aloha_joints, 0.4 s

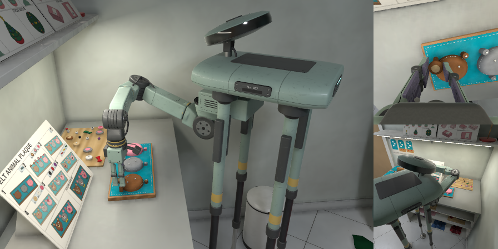R joints -4 108 -81 117 -70 89 -85, 397 381 79, 0 0 -100, 47 -88 0, 32. Torso joints 602. Base. Camera -307 1060 752, 47 -77 -43, -85 -52 1
[-0.074, 1.890, -1.419, 2.045, -1.221, 1.557, -1.490, 0.27, 0.602, 0.000, 0.000, 0.000]

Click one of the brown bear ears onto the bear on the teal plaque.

[-0.076, 1.878, -1.442, 2.055, -1.242, 1.541, -1.484, 0.19, 0.602, 0.000, 0.000, 0.000]
